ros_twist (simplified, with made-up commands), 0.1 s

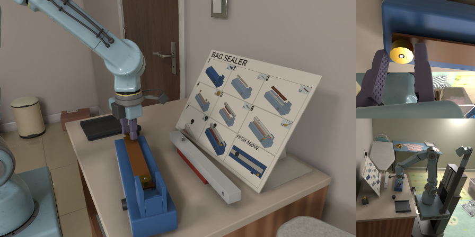R 401 -72 77, 0 0 -100, 20 -98 0, 32. Base. Camera 211 -688 398, 43 81 -40, 88 -48 -2

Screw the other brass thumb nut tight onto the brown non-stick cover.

twist: {linear: {x: 0.017, y: 0.019, z: -0.001}, angular: {x: 0.02, y: -0.01, z: 1.98}}
gripper: {position: 0.032}
cmd_vel: {linear: {x: 0.000, y: 0.000}, angular: {z: 0.00}}
